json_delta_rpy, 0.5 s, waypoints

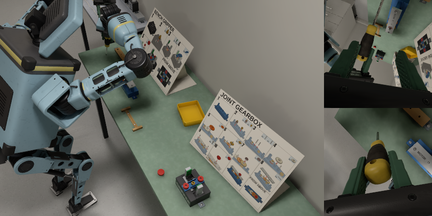R 459 -6 255, 10 42 -90, 64 -72 -27, 32. L 538 110 287, -41 -61 -67, 91 -34 -24, 58. Base. Camera -233 -1180 1184, 45 50 -74, 74 -67 0

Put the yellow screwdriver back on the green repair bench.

{"right": {"position": {"x": -12.0, "y": 16.4, "z": -7.1}, "rotation": {"roll": 5.9, "pitch": -8.8, "yaw": 24.0}, "grip": 0.00}, "left": {"position": {"x": -66.6, "y": -46.7, "z": -24.4}, "rotation": {"roll": -0.1, "pitch": 0.0, "yaw": 0.0}}, "base": {"forward": 0.0, "left": 0.1, "turn_left": 0.0}}
